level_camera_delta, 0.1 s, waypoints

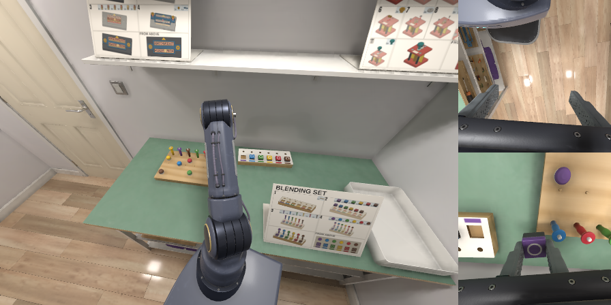R -47 662 684, 0 99 14, -100 0 -3, 33. L -364 497 -155, 0 100 0, -39 0 -92, 110. Base. Head -67 46. Camera 1606, 0 72 70, 100 0 0

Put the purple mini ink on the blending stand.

R531503504500502500489 L500500500500500500500 B500500500 E500500
